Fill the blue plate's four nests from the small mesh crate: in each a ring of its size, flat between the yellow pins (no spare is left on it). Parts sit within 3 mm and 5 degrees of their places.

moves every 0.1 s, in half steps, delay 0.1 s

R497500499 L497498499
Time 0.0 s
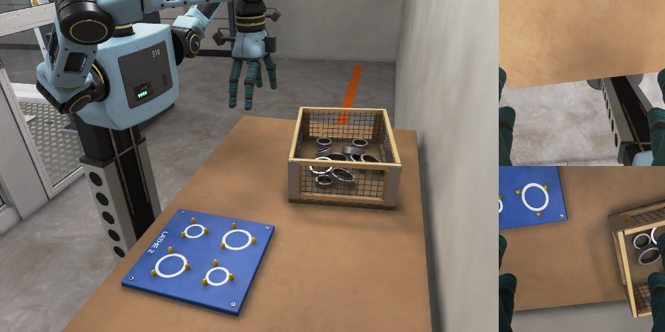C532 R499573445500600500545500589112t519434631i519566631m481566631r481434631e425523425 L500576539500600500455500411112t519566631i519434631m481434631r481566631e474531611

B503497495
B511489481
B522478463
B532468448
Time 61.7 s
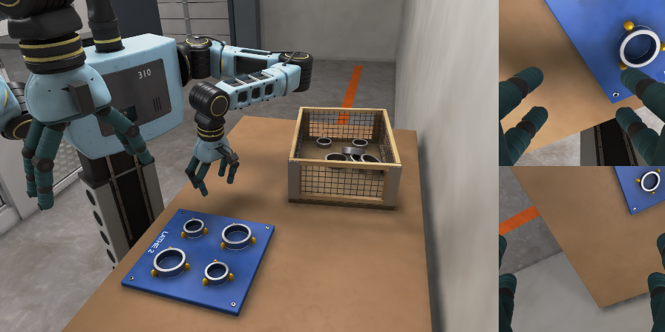C532 R447560348500600500571500570112t519434631i519566631m481566631r481434631e378525374 L473626441492599508423499436059t518537631i519462631m481462631r481538631e526577492

L543458551
L528472534
hold
hold
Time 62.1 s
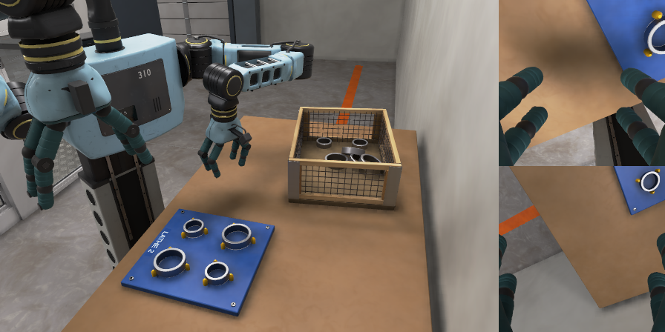C532 R447560349500600500571500570112t519434631i519566631m481566631r481434631e378525374 L479620448492599509423500436059t518537631i519462631m481462631r481538631e529573504

hold
L499500501501500499500
hold
hold
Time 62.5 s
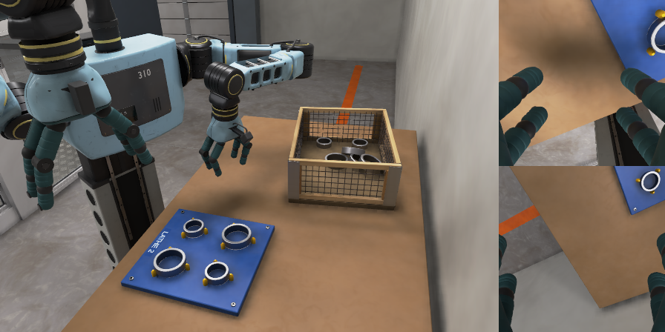C532 R447560348500600500571500570112t519434631i519566631m481566631r481434631e378525374 L480619449493599510423501436059t518537631i519462631m481462631r481538631e529573505

hold
hold
hold
hold
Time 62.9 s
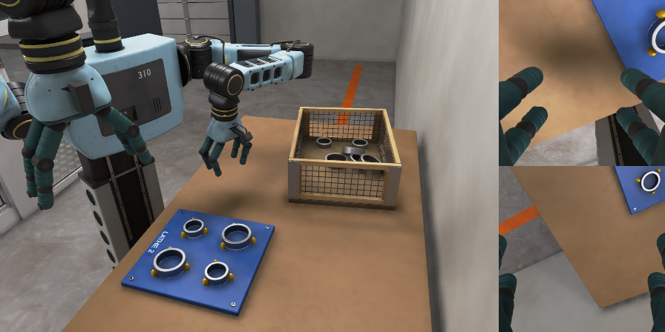C532 R447560348500600500571500570112t519434631i519566631m481566631r481434631e378525374 L480619449493599510423501436059t518537631i519462631m481462631r481538631e529573504

hold
hold
hold
hold
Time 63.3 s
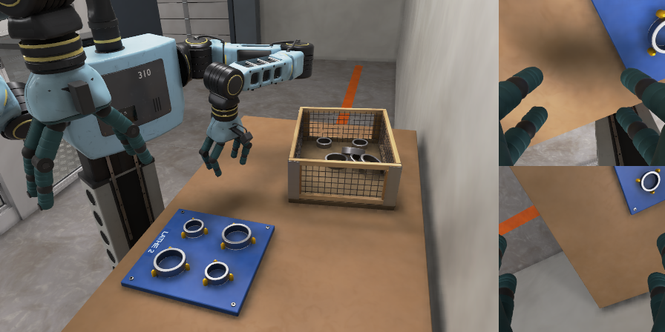C532 R447560348500600500571500570112t519434631i519566631m481566631r481434631e378525374 L480619449493599510423501436059t518537631i519462631m481462631r481538631e529573504

done
